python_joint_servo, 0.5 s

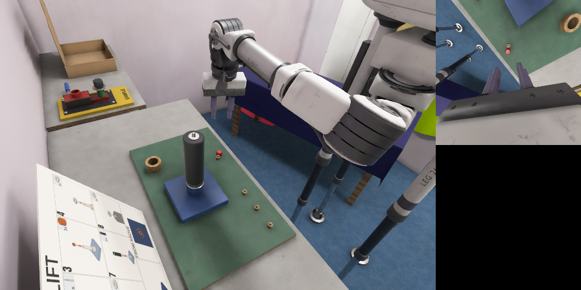R joints -18 110 78 110 67 94 22, 574 -290 186, 0 -1 -100, 89 -45 1, 34. Torso joints 581. Base. Camera 939 192 606, -44 -60 -67, -83 56 4
arm.servo_j([-0.314, 1.919, 1.362, 1.914, 1.176, 1.634, 0.390])
arm.gripper.move(0.034)
torso.move(0.581)
base.move(0.000, 0.000, 0.000)

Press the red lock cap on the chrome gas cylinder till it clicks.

arm.servo_j([-0.291, 1.795, 1.551, 2.010, 1.359, 1.487, 0.377])
